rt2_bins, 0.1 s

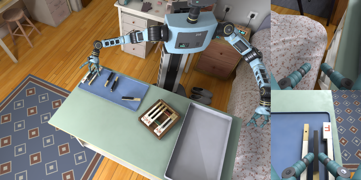R 74 -722 63, 60 -35 -72, -51 -86 0, 112, tips 19 -88 118, 19 88 118, -19 10 132, -19 -10 132. L 662 366 125, 70 -15 -69, -20 -98 0, 112, tips 19 88 119, 19 -88 119, -19 -17 132, -19 17 131. Base. Camera 1061 -457 1254, -55 5 -83, 9 100 0

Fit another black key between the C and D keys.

0 137 140 137 128 128 126 0 128 128 128 128 128 128 128 128 128 128 128 128 128 128 128 128 128 128 0 128 128 128 128 128 128 128 128 128 128 128 128 128 128 128
